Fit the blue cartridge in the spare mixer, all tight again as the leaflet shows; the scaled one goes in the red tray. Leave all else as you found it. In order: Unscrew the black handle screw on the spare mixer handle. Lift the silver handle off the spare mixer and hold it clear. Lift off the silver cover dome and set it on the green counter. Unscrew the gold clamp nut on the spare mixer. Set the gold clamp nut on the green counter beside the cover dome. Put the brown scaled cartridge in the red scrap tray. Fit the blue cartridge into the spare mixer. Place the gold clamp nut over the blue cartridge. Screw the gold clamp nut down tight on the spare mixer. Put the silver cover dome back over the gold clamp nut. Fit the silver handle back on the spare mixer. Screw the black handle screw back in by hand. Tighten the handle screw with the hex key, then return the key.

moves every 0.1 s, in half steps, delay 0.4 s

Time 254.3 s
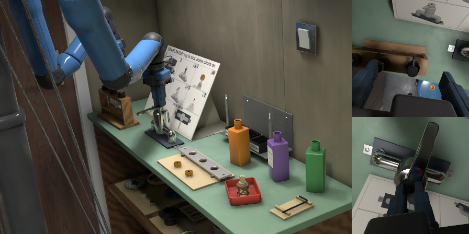C520 R471661729500600500415500552015e445606654 L434637776516597520547510412094e380617710

hold
hold
hold
R500500498500508500500
R500500498500546500500
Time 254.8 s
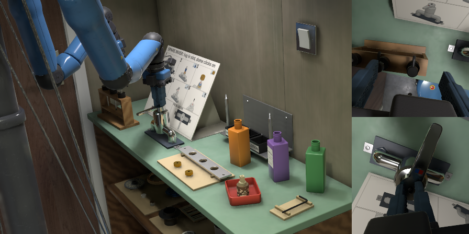C520 R471661729500600500415500552008e445606654 L434637776516597520547510412094e380617710

R500500498500588500500
R500500498500606500500
R500500498500610500500
R500500500500610500500
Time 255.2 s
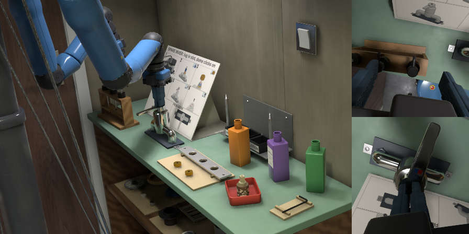C520 R471661729500600500430500571007e445606654 L434637776516597520547510412094e380617710

R500500500500610500500
R500500500500610500500
R500500500500608500500
R500500500500608500500
